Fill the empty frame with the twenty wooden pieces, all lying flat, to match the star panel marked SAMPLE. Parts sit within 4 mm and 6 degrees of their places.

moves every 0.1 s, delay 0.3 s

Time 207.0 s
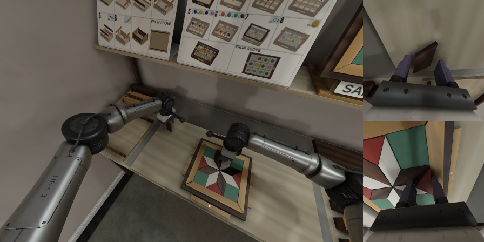C551 R548642310499600500542500591036e614591262 L475645359500600500436500423056e426577298 E505551

L500503500
hold
R500500500
R500500500500500500510 L500500500500500501472
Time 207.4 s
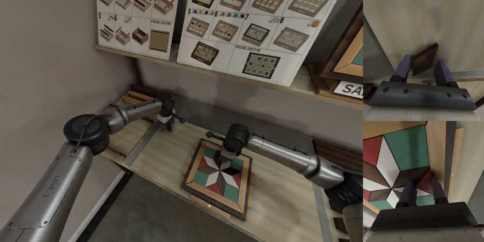C551 R548644310499600500542500591036e614592262 L475647359500600500436500423056e426578298 E505551

hold
hold
hold
hold
hold
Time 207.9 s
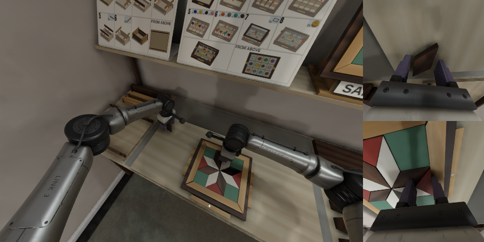C551 R548644310499600500542500591037e614592262 L475647359499600500436500423047e426578298 E505551

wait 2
R500497500 L501495500
R501493499500500500534 L501490500
R504482496 L502479499500499500500
R509472492 L505472495500496500500e496479501
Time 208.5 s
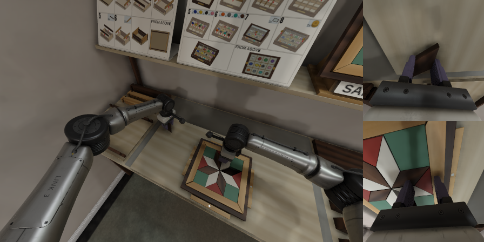C551 R548644310499600500542500591046e614592262 L475647359499600500436500423037e426578298 E505551

R517464485 L515474487500491499500
R525462478 L525483478499487500500
R531470472500500499500 L537492467499484500500
R533481470e528485467 L546498460500483500500e514489500
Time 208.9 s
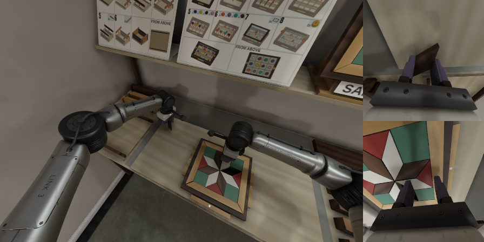C551 R550635307499600500542500591049e618587259 L477638358499600501439500421037e425571298 E505551

R533491469e528489463 L550500456500482500500
R534497470e526493460 L551500455499482500500
R534500469e524494458 L551500455499483500500
R533500469 L552500455500483500500
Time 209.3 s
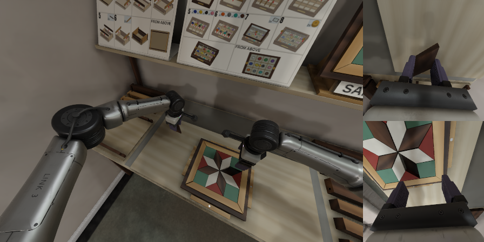C551 R563624296500600501542499591080e630580246 L493635344500600501458500409037e430566298 E505551

R533500470 L552500455500482499500
R534500470 L551499455500482499500
R534501469 L551500455500482500500e543497494
R533500469 L551501455500483500500e544495491
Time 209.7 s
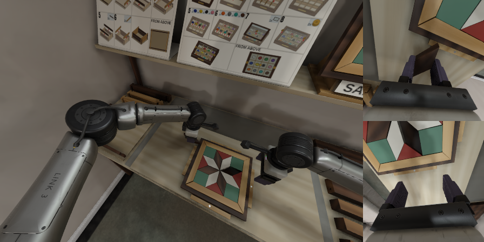C551 R575623285500600500542499591080e638578232 L511634328499600500479500402037e439564298 E505551

R533500470 L551500456500482500500e546496488
R532500471 L548500458499482500500e544499486
R526500476 L540500464499483500500e537502487
R521501481 L532501472500485499500e529503489
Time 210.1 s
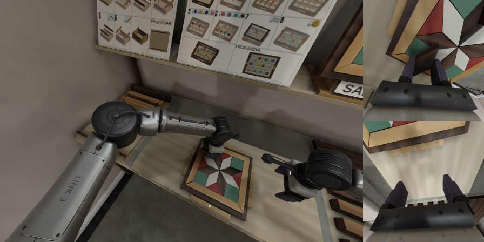C551 R590623271500600500542500591080e645574206 L535635307500600500508500400037e461563295 E505551

R513504489 L519503483501489500500e519502492
R506506495 L509505492500494500500e509504496
R502506499 L503506498e504503498
R500506500 L501507500e502503499
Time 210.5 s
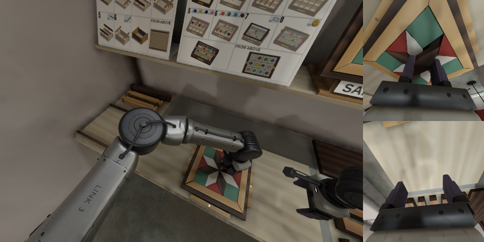C551 R601623261500600500542500591080e645571193 L551635293500600500531500405037e474564290 E505551

R500504500 L500505500500500500500e500503500
R500502500
hold
L500500500
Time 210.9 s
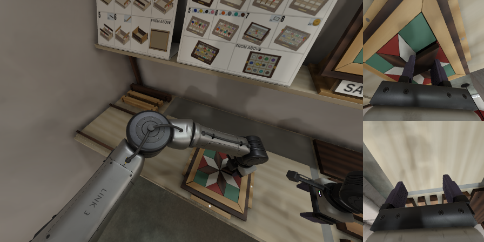C551 R602625260500600500542500591080e646571192 L552637292500600500534500406037e475565289 E505551

hold
R500500500
L500500500
L500502500
L500504500
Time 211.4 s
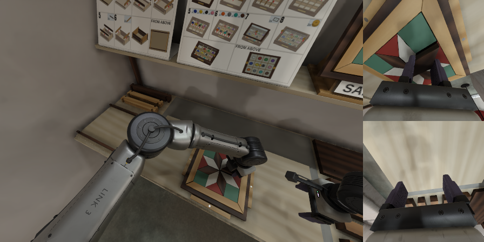C551 R602626260500600500542500591080e646571192 L552638292500600500534500406037e475565289 E505551

L500505500
L500505500
L500505500
L500505500
L500505500
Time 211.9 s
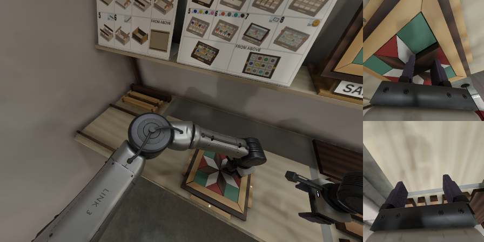C551 R602626260500600500542500591080e646571192 L552639292500600500534500406037e475566289 E505551

L500505500
L500505500
L500505500501500500510
L500503500501500500509
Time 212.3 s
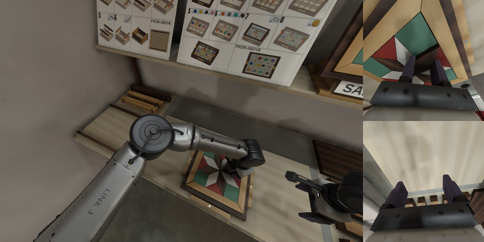C551 R602626261500600500542500591080e646571192 L552641292500600500534500406037e476568289 E505551

L500501500500500500500
hold
hold
hold
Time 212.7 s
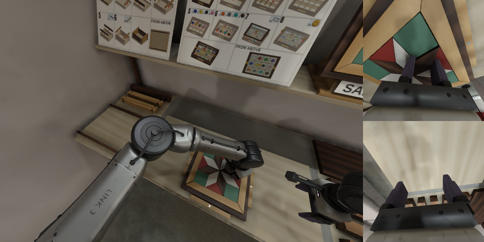C551 R602626260500600500542500591080e646571192 L552643292500600500534500406046e476569289 E505551

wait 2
L499497500
L497492501500500500534
L491482502
L482472504
L465464508e463470512
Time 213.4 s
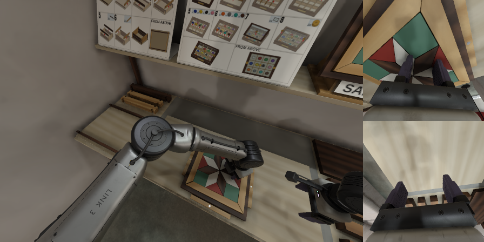C551 R602626260500600500542500591080e646571192 L552642292500600500534500406046e475568290 E505551

L450463511e450466513
L439470513e439470512
L433480513e435478509
L431490513e433487506
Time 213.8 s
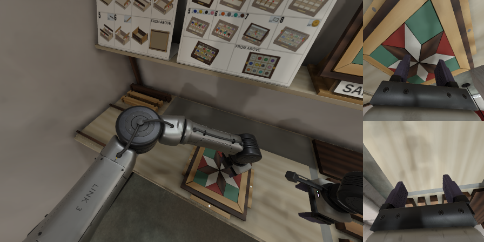C551 R602626260500600500542500591080e645571192 L542631294500600500534500406066e461557294 E505551

L430497514e433493502
L430501514e433497498
L430501515e434497493
L431501514e436498488
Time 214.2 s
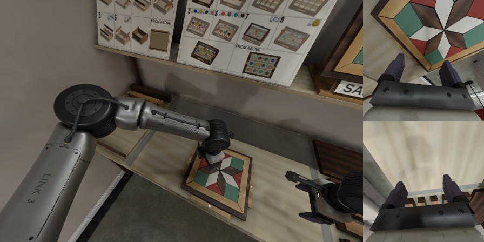C551 R602626261500600500542500591080e646571192 L515623299500600500534500406080e434550296 E505551

L434501513e438499484
L444501511e450501484
L457502509e464502487
L474504506
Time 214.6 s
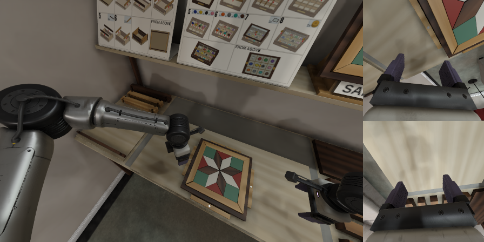C551 R602627261500600500542500591080e646571192 L489623304500600500534500406080e413550294 E505551

L487506503
L495507501
L498506500
L500504500
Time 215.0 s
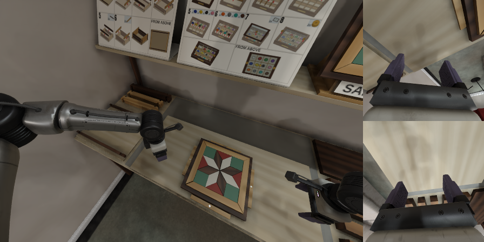C551 R602627261500600500542500591080e646571192 L470624308500600500534500406080e396551288 E505551

hold
L500501500
hold
L500500500
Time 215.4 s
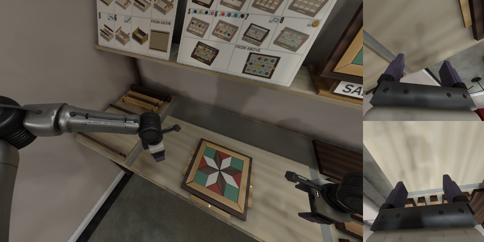C551 R602627260500600500542500591080e646571192 L470626308500600500534500406080e396552288 E505551

hold
hold
hold
hold
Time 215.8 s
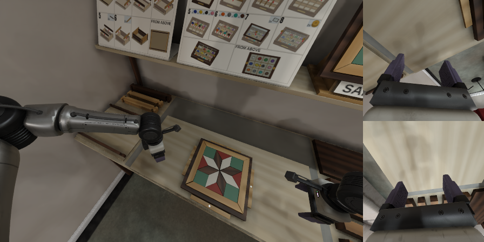C551 R602627260500600500542500591080e646571192 L470627308500600500534500406080e396552288 E505551

hold
hold
hold
hold
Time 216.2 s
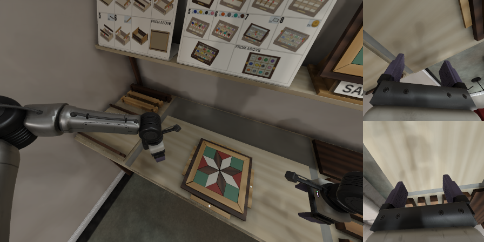C551 R602627261500600500542500591080e646571192 L470627308500600500534500406080e396552288 E505551

hold
hold
hold
hold
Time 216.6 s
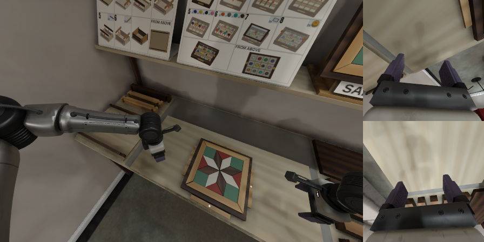C551 R602627261500600500542500591080e646571192 L470627308500600500534500406080e396552288 E505551

done
